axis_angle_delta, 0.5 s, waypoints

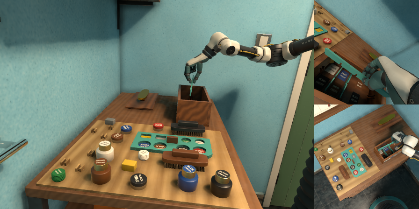R 469 -548 175, 2 -1 -100, 93 -38 2, 1, tips 14 37 124, 24 54 125, 6 53 125, -10 43 56, -22 42 51. Base. Camera 920 411 395, -26 -91 -32, -96 26 5

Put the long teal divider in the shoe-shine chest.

position: -1.5 -1.1 -1.8; rotation: 0.22 -0.22 -0.95 1.5; gripper: 0.0; thumb: -0.1 0.8 -0.3; index: -0.1 -0.3 -0.2; middle: -0.1 -0.6 -0.3; ring: 0.0 0.0 0.0; little: 0.0 0.0 0.0
base: 0.0 0.0 0.0
